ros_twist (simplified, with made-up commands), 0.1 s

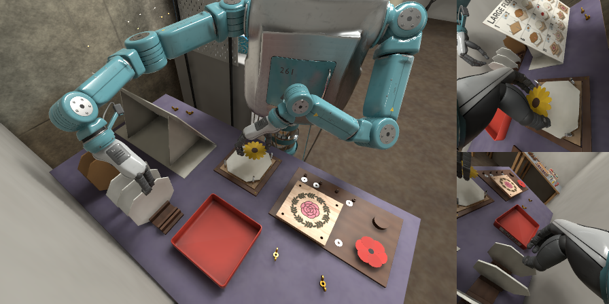R 597 -358 177, -1 -3 -100, 38 92 -3, 18, tips 15 30 124, 21 63 126, 4 64 125. L 352 -106 97, 0 0 -100, -38 93 0, 72, tips 16 -1 124, 21 -89 125, 4 -89 125. Base. Camera 830 -54 656, -61 -18 -77, -25 97 -3

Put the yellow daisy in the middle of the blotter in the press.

right_twist: {linear: {x: 0.000, y: 0.000, z: 0.000}, angular: {x: 0.00, y: 0.00, z: 0.00}}
right_gripper: {position: 0.019}
right_thumb: {thumb_x: 0.000, thumb_y: 0.000, thumb_z: 0.000}
right_index: {index_x: 0.000, index_y: 0.000, index_z: 0.000}
right_middle: {middle_x: 0.000, middle_y: 0.000, middle_z: 0.000}
left_twist: {linear: {x: -0.013, y: -0.021, z: -0.111}, angular: {x: 0.00, y: 0.00, z: 0.00}}
left_gripper: {position: 0.057}
left_thumb: {thumb_x: 0.000, thumb_y: 0.000, thumb_z: 0.000}
left_index: {index_x: 0.000, index_y: 0.000, index_z: 0.000}
left_middle: {middle_x: 0.000, middle_y: 0.000, middle_z: 0.000}
cmd_vel: {linear: {x: 0.000, y: 0.000}, angular: {z: 0.00}}
